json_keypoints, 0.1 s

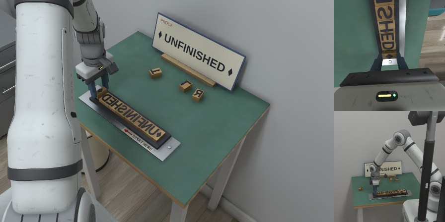R 436 380 44, 0 0 -100, -100 -3 0, 39. Camera 36 -217 745, 52 41 -75, 66 -75 5
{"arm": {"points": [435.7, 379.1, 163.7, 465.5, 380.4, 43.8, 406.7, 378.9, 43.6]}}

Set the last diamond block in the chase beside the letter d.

{"arm": {"points": [436.2, 376.6, 157.3, 461.4, 377.9, 37.4, 411.7, 376.3, 37.3]}}
